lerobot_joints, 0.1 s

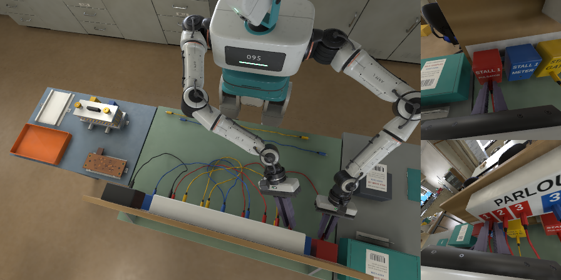R joints 91 -12 -107 63 42 -41 -56, 635 233 222, 71 46 -54, 0 -76 -65, 13. L joints 89 58 -124 88 34 -25 -104, 635 395 65, 71 0 -71, 1 -100 0, 13. Torso joints 389. Base. Camera 695 63 1096, -32 -19 -93, -25 96 -11
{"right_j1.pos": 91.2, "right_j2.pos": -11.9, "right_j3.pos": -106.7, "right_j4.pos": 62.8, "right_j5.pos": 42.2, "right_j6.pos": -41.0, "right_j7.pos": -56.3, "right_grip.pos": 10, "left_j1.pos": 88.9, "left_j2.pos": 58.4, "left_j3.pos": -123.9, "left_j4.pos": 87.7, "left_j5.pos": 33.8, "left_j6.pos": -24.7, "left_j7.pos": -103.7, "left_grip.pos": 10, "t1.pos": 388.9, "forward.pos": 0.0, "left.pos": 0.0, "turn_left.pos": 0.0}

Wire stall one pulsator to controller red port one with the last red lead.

{"right_j1.pos": 91.3, "right_j2.pos": -11.6, "right_j3.pos": -106.7, "right_j4.pos": 63.4, "right_j5.pos": 42.1, "right_j6.pos": -41.2, "right_j7.pos": -56.1, "right_grip.pos": 22, "left_j1.pos": 88.8, "left_j2.pos": 58.7, "left_j3.pos": -123.7, "left_j4.pos": 88.3, "left_j5.pos": 33.3, "left_j6.pos": -25.1, "left_j7.pos": -103.4, "left_grip.pos": 22, "t1.pos": 388.9, "forward.pos": -0.3, "left.pos": -0.1, "turn_left.pos": 0.0}
